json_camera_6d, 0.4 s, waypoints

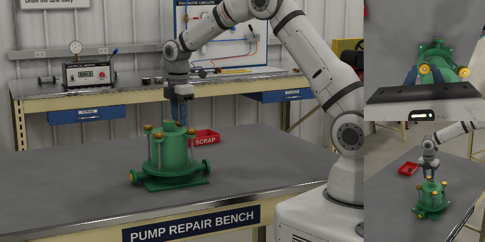R -9 0 1629, 2 97 23, 53 19 -83, 37. Camera 544, -2 -97 -23
{"arm": {"position": [-0.009, 0.000, 1.629], "rotation": [0.850, -0.141, 0.508, 0.527, 0.188, -0.829], "gripper": 0.037}}

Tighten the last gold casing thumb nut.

{"arm": {"position": [-0.009, 0.000, 1.629], "rotation": [0.033, -0.230, 0.973, 0.999, -0.016, -0.038], "gripper": 0.037}}
